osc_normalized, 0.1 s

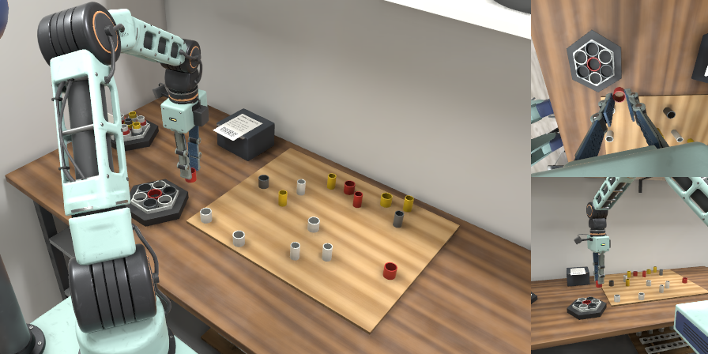R 466 317 114, 0 0 -100, 97 25 0, 26. Base. Camera -261 -518 907, 61 51 -60, 65 -76 1

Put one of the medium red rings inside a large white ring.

[-0.043, 0.113, -0.011, -0.003, -0.001, 0.106, 0.69, 0.000, 0.000, 0.000]
